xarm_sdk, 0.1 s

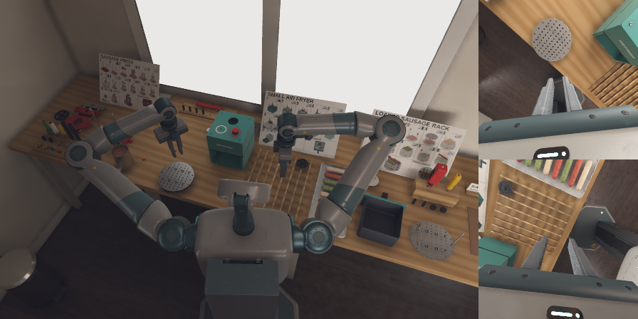R 400 -149 319, 0 0 -100, -100 6 0, 48. L 489 306 318, 0 0 -100, 55 -83 0, 21. Base. Camera -448 -39 1446, 62 5 -78, 3 -100 -4
right.set_servo_cartesian([399.8, -149.3, 318.6, 179.9, 0.0, -93.3])
right.set_gripper_position(317)
left.set_servo_cartesian([489.1, 305.5, 318.0, 180.0, -0.1, 33.5])
left.set_gripper_position(138)
base.move(0.0, 0.0, 0.0)

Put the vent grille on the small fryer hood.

right.set_servo_cartesian([399.7, -150.2, 318.5, 179.9, 0.0, -93.3])
left.set_servo_cartesian([488.9, 304.6, 318.3, 180.0, -0.1, 33.5])
base.move(4.1, 13.1, -2.5)
